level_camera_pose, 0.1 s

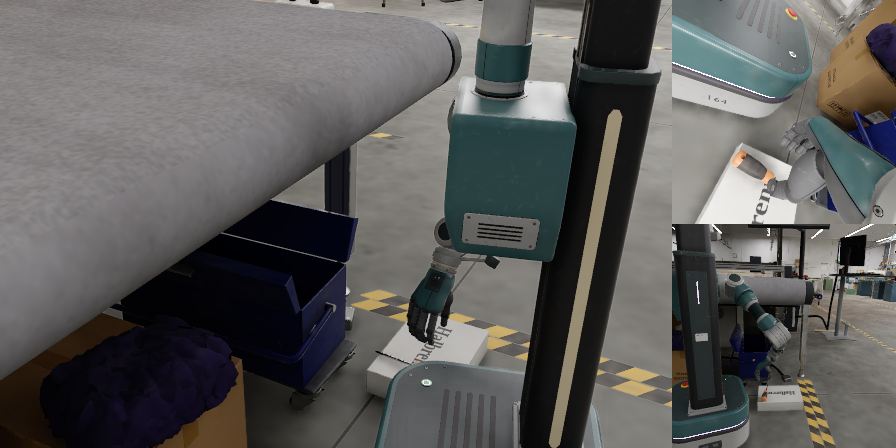R 234 961 1379, 7 99 10, -58 12 -81, 53, tips 15 13 124, 21 81 125, 4 81 125, -12 82 122, -27 84 110. Camera 1170, 0 45 89, 100 -1 0
R558740595507599510442512419053t500500500i500500500m500500500r500500500l500500500

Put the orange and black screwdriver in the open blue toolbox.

R558745595507599510442512419053
